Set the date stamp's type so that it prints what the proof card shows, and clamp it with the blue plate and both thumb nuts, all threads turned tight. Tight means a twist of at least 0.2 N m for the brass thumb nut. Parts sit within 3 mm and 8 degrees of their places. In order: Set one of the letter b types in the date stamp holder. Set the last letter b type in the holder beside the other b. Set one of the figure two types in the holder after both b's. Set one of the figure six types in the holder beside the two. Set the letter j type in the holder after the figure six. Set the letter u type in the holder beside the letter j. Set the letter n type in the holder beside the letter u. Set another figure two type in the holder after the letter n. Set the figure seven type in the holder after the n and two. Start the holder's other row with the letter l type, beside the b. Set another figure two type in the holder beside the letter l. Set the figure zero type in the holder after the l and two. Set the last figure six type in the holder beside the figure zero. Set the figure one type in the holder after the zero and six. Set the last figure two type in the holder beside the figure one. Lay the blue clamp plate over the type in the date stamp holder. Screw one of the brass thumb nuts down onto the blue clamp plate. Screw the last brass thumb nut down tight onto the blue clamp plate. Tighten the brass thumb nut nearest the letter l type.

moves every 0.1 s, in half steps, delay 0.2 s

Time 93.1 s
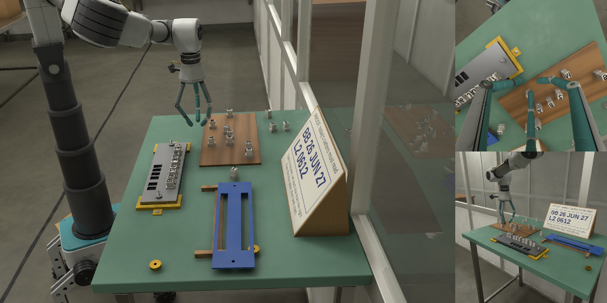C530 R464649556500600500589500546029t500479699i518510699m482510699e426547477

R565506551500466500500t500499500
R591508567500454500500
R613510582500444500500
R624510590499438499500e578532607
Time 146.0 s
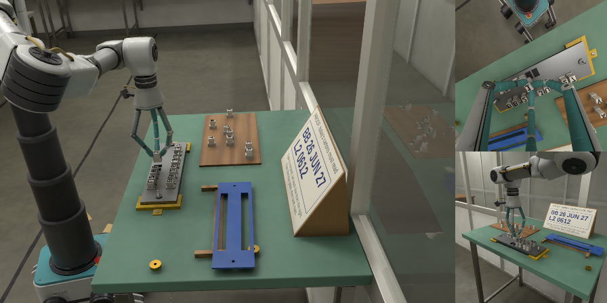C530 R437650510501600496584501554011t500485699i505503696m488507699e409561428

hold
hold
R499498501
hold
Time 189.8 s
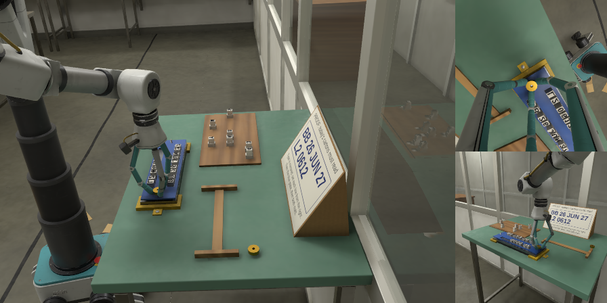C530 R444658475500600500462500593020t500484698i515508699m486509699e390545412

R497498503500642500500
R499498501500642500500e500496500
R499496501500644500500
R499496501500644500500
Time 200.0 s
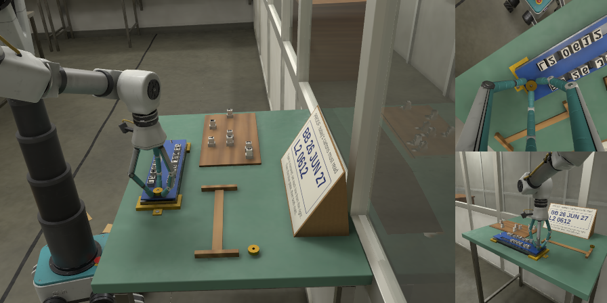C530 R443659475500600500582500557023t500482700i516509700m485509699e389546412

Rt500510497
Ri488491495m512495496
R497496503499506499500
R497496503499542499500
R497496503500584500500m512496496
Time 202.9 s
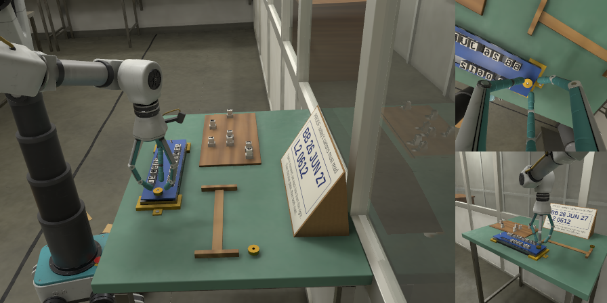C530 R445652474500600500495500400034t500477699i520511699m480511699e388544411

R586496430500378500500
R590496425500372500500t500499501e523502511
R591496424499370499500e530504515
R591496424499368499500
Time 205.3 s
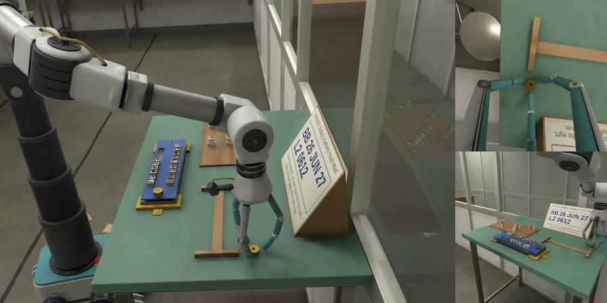C530 R505665426500600500537500593037t500475700i521513699m479512699e417558435

Rt500506500i495497500m505497500
Rt500503499i496498499m504498499
Rt500506498i491495497m509495497
Rt500509496i488493495m512493495
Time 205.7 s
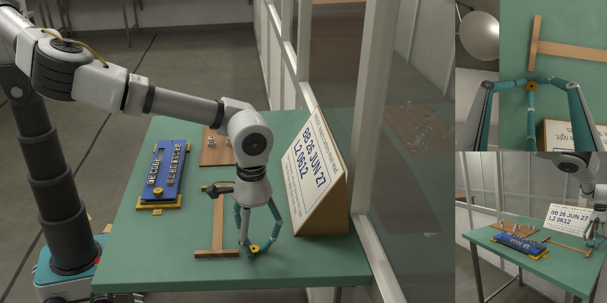C530 R505666425500600500537500593025t500482699i517510700m484509700e418559436

Rt500509497
Rt500508498
Rt500507498
R496494504
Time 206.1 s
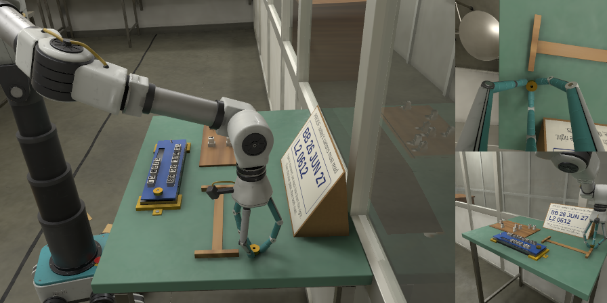C530 R505666425500600500537500593020t500484698i515509699m486508699e418559436

R494492503
hold
R494494503
hold
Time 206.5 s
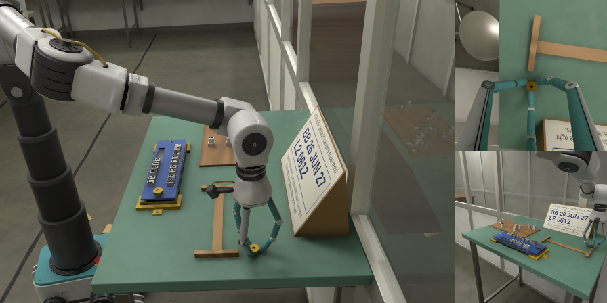C530 R505666426500600500537500593020t500484698i515508699m486508699e418559436

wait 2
R496484502
R495466506499498499500
R486430520499488499500
R474402542500472500500
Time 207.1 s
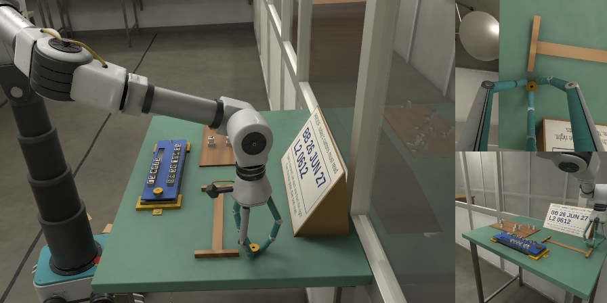C530 R504666426500600500537500593020t500484698i515508699m486508699e417559435

R457416575499450501500
R442450602499432501500e466470463
R431482628500414503500t500509497i487493495m513492495e472482474
R423494639501404501500e478488479
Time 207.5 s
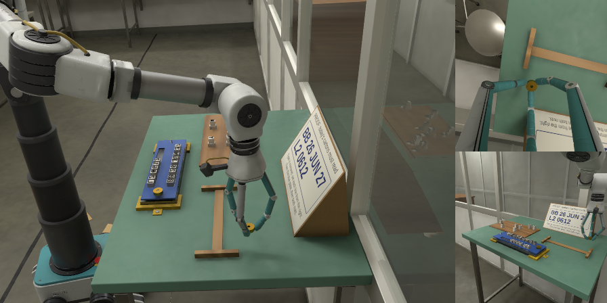C530 R502654430501600500527500596020t500484698i515508699m486508699e411552427

R418498648501400501500i487493496
R416500649501398501500
R416498649500398503500
R418498651500398503500
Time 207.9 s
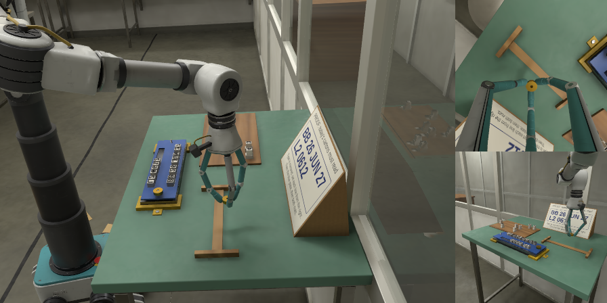C530 R489651455501600499468501595020t500484698i514508699m485508699e406549423

R419498649501398501500
R419498649501398501500e528514526
R418500648501398501500e535516533
R416498649500398500500
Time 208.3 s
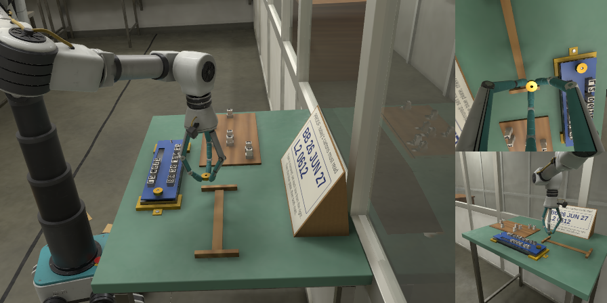C530 R474651482501600499418501557020t500484698i514508699m486508699e408551424

R416498649500398500500
R418498648500398503500
R419498649500398503500
R419498647501400501500
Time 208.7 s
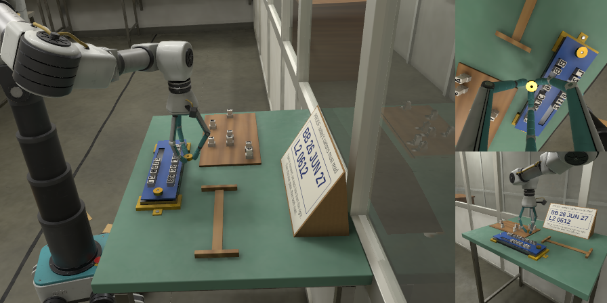C530 R460651508501600499400501497020t500484698i514508699m485508699e415555432

R425498635501408501500e555522585
R434500616501420501500e549516582
R452504589500440500500
R466508559500460500500
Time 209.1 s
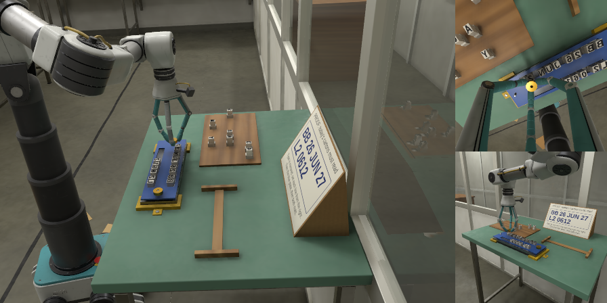C530 R446651534500600500420500440020t500484698i514508699m485508699e426561447

R481512532500478500500
R490514513
hold
R499504501
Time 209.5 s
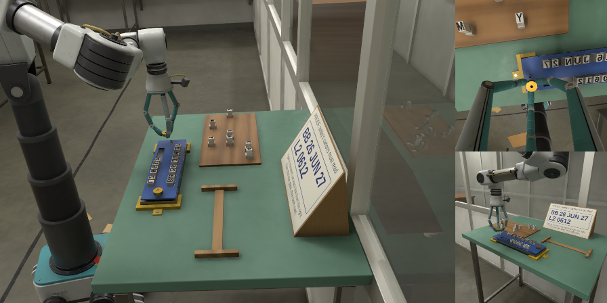C530 R439653546500600499441499419020t500484698i514508699m485508699e431564457

hold
hold
hold
Rt500508498i487492495m514493495
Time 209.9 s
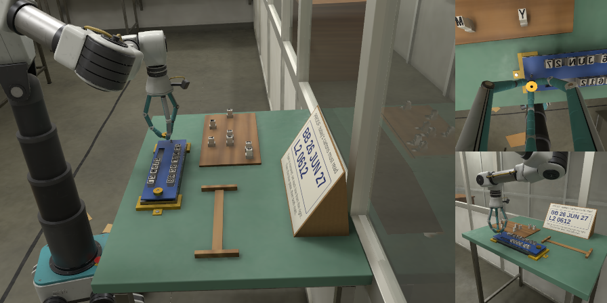C530 R439654547500600499442499418020t500484698i514508699m485508699e431564458

hold
R499500501
hold
hold
hold
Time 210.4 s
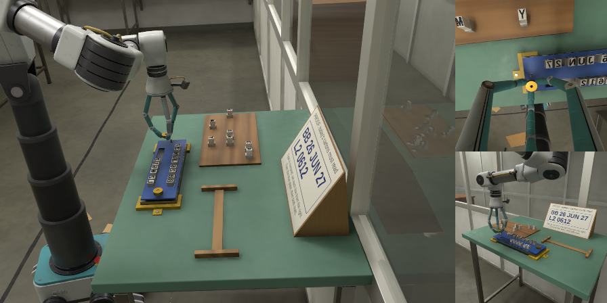C530 R439654547500600499442500418020t500484699i515508699m486508699e431564458

R499498501500498500500
R503498500501484499500
R507500501501470499500
R511500500500460500500i486494495m513492495
R511500500500456500500
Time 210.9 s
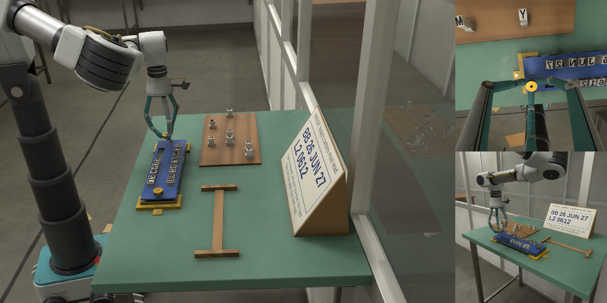C530 R439655547500600500445500417020t500484699i515508699m486508699e431564458

R511500500500454500500
R508500500500458500500
R504500501500470500500
R501502501
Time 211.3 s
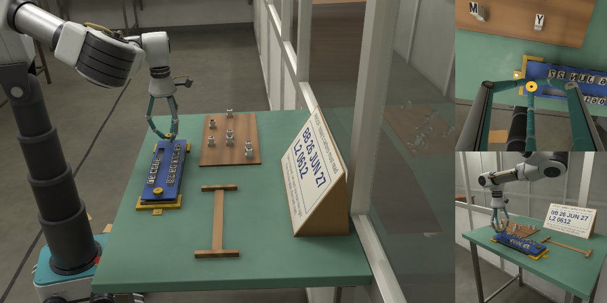C530 R442655546500600500468500405020t500484699i514509699m485507699e432562458

R499506501
R499510501
R499510501
R499510501
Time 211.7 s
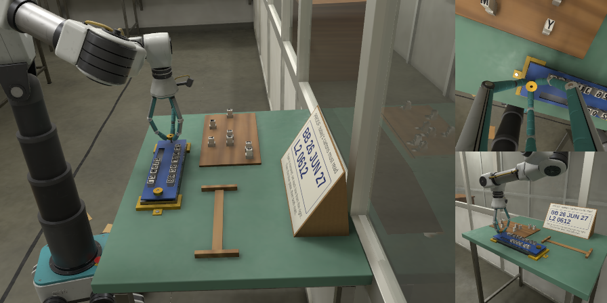C530 R443656546500600500481500402020t500484699i514509699m485507699e432562458

hold
Rt500506498i490494496m512495495
Rt500505499i493495497m510496497
hold
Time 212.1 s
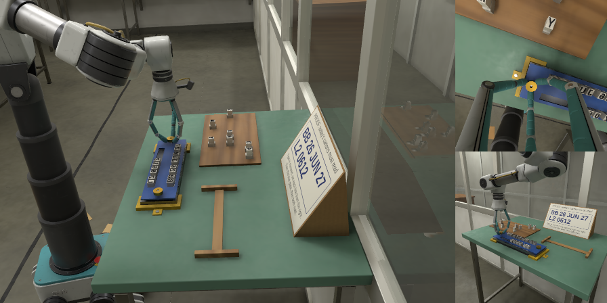C530 R443658546500600500481500402020t500484699i514508699m485507699e432563459

hold
R499498501499548499500
R499498501499596499500
R497498500500630500500
R499498501501638499500
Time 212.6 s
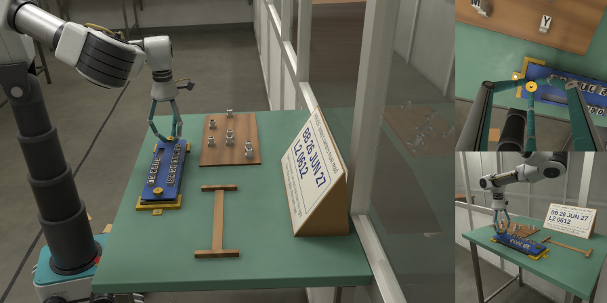C530 R443658546500600500466500406020t500484699i515507699m485509699e432563458

R497498500501640499500t500506498i489497497m510491496
R499498501499640499500t500507498i487497496m511490495
R499498501500640500500t500508498i485496496m513489495
R499498501500640500500i486496496
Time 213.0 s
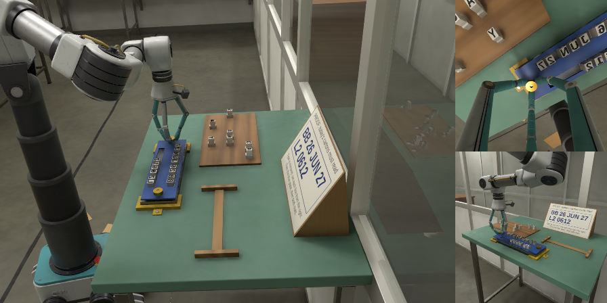C530 R443658546500600500412500453020t500484699i515507699m486509699e429569457

R499498501500640500500e479530496
R497498503499640499500
R497498503499640499500
R497498503500640497500
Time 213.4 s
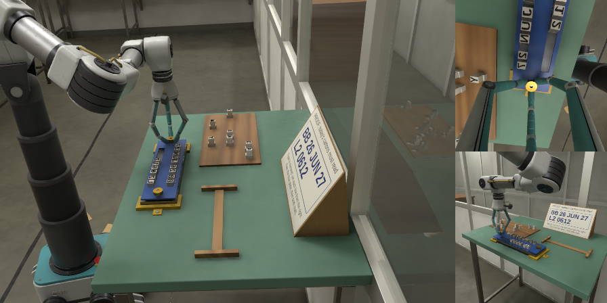C530 R443658546500600500407500536020t500484699i515507699m486509699e425576457

R499498501501640499500
R499498501501640499500
R500498503500640500500t500508497i486497495
R500498503500640500500
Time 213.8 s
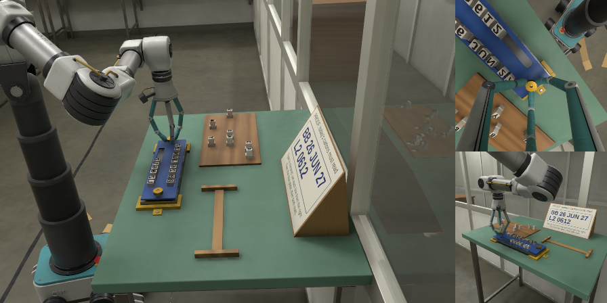C530 R443658546500600500477500597020t500484699i515507699m486508699e420583458

R500498503500640500500e471540508
R499498501500640497500
R499498501499640499500i486498496m513490494
R499498501499640499500
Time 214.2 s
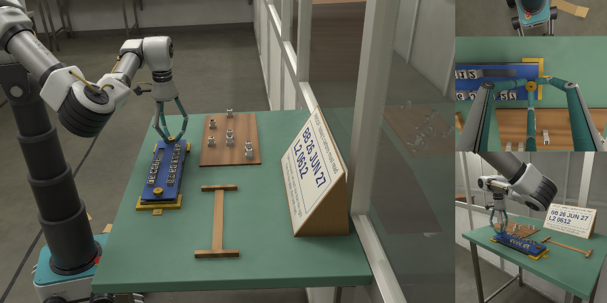C530 R443658546500600500559500581020t500484699i515507699m486508699e415591459

R500498500500640500500
R500496500501640499500e472528509
R500496500500640497500e486512503
R497496500499640499500e498500496
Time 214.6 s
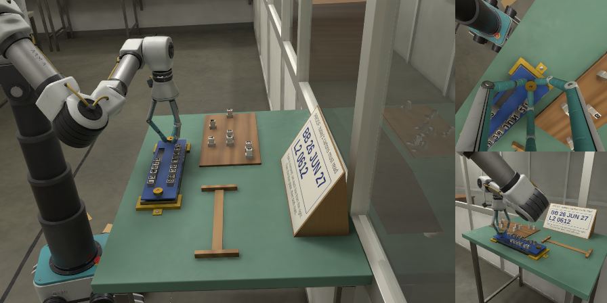C530 R443658546500600500600500508020t500483699i514507699m485507699e408599463

R497498500499640499500e499500499
R497498500500634500500t500507498i491499497m510493496
R497498500501600499500t500502499i497500499m503498499e482518508
R497498500501562499500t500499500i501500500m499500500
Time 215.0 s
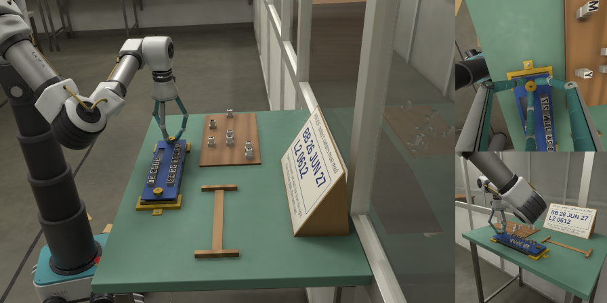C530 R443658546500600500572500430020t500483699i514507699m485507699e407601464

R497496500499528499500t500499500i501501500m499500500
Rt500498500i501502500m498500500
Rt500498500i501502500m498501500
R497498503
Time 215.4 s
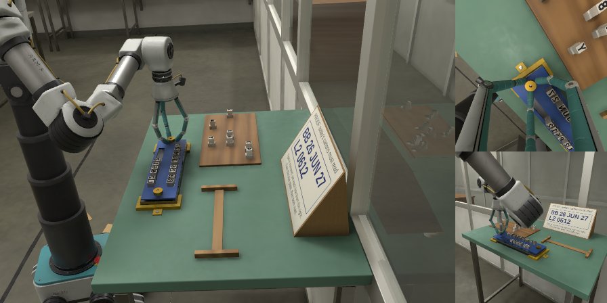C530 R443658546500600500541500409024t500481699i516507699m484508699e404604465

Ri502501500
Rt500499500i502501500m499502500
Ri501501500
R499498501500474500500
R499498501500430500500
R499498501500392500500i501501500m500501500
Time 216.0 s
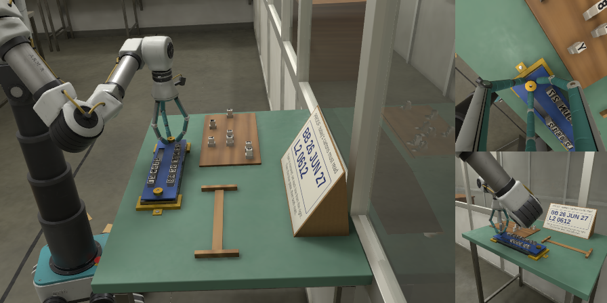C530 R443658546500600499541499409029t500479699i518510699m481510699e404604466

R496498502500372500500
R497498500499366501500e542446471
R497498503500366503500
R499498501500366503500
